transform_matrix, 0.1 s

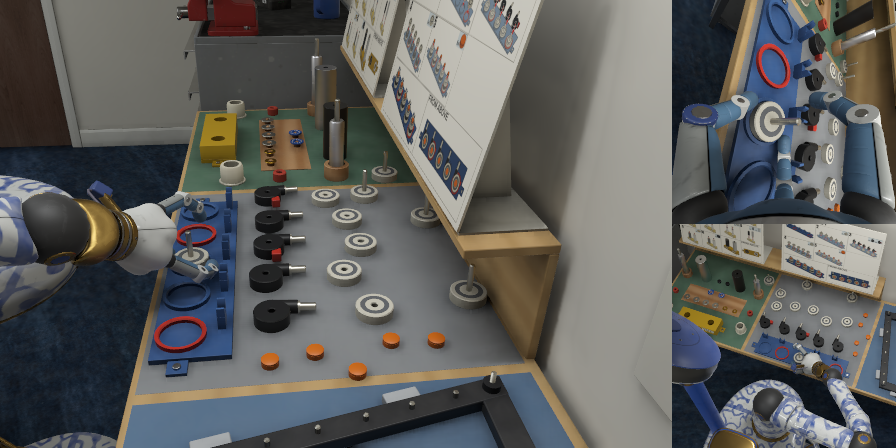R 382 21 40, 45 72 -53, 88 -23 42, 67, tips 0 -41 147, 35 20 147, -37 22 147. Base. Camera 490 -719 479, 12 86 -49, 99 -13 1
matrix: -0.179 0.875 0.449 0.382 0.657 -0.233 0.717 0.021 0.732 0.424 -0.533 0.040; gripper: 0.067; thumb: 0.000 -0.041 0.147; index: 0.035 0.020 0.147; middle: -0.037 0.022 0.147
base: 0.000 0.000 0.000

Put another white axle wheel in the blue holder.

matrix: -0.179 0.875 0.449 0.381 0.657 -0.233 0.717 0.021 0.732 0.424 -0.534 0.057; gripper: 0.066; thumb: 0.000 -0.042 0.147; middle: -0.036 0.021 0.147
